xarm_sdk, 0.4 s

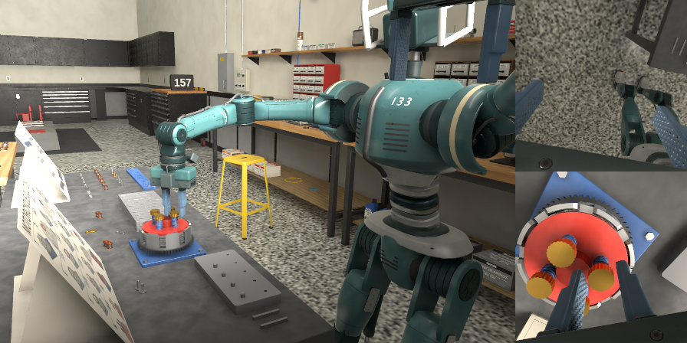R 558 -279 994, 0 0 -100, -75 66 0, 31. L 435 408 1361, 0 0 -100, 0 -100 0, 110. Base. Camera 836 738 1355, -45 -86 -23, -89 46 1
right.set_servo_cartesian([557.7, -278.6, 993.9, 179.9, 0.2, -131.5])
right.set_gripper_position(239)
left.set_servo_cartesian([434.6, 408.0, 1360.6, -180.0, 0.0, 0.0])
left.set_gripper_position(850)
base.move(0.0, 0.0, 0.0)

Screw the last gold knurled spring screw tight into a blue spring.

right.set_servo_cartesian([558.1, -278.1, 994.3, 180.1, 0.4, -78.2])
left.set_servo_cartesian([434.7, 407.9, 1360.5, -180.0, 0.0, 0.0])
base.move(-0.1, 0.0, 0.0)
